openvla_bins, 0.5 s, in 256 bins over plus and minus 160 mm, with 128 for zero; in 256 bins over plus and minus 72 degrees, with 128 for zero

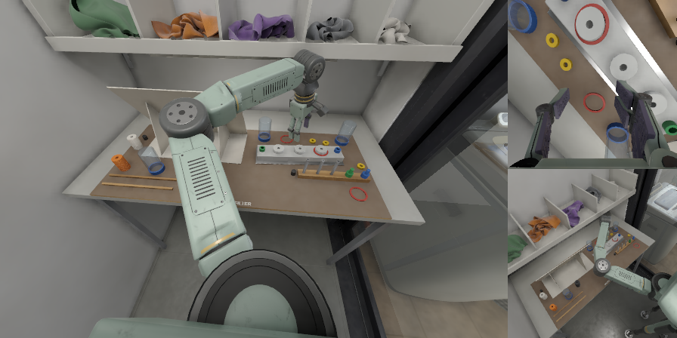R 185 -155 674, 15 52 84, -67 68 -30, 70. Base. Head 5 49. Camera 1305, 0 -66 -75

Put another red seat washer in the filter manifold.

112 117 151 134 106 99 150 128 128 128 128 128
